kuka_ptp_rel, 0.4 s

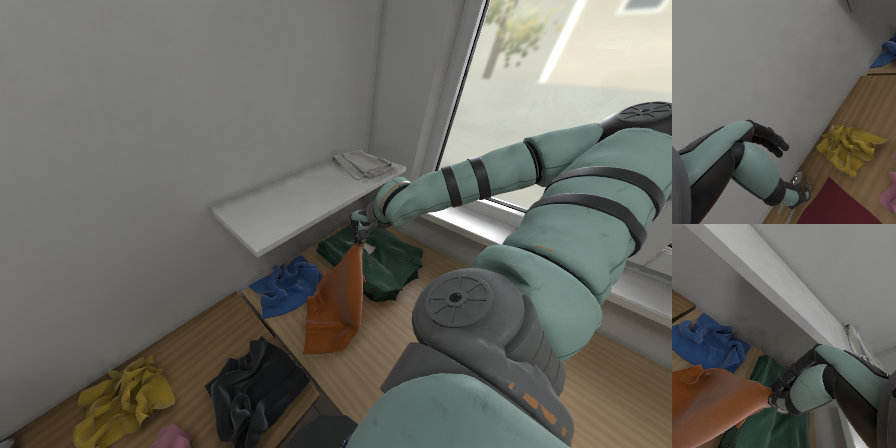R joints 54 124 -72 141 66 -50 91, 322 -422 1142, 3 -1 -100, 95 -31 4, 0, tips 12 29 105, 16 43 105, 3 37 102. L joints 47 82 -36 127 92 -83 70, 430 269 1177, 0 0 -100, -98 20 0, 50, tips 13 -8 104, 18 -71 105, 4 -71 106. Torso joints 392. Base. Head -46 37. Camera 59 -63 1538, 55 -57 -61, -72 -70 1

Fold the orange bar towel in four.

R: PTP_REL {A1 0.30, A2 2.13, A3 -0.17, A4 2.38, A5 -0.92, A6 0.18, A7 1.19}
R: GRIP(0.4)
L: PTP_REL {A1 -1.78, A2 2.63, A3 1.44, A4 1.99, A5 0.07, A6 1.99, A7 -0.18}
L: GRIP(49.9)
SET_base({forward -34.1, left 19.9, turn_left -0.07})
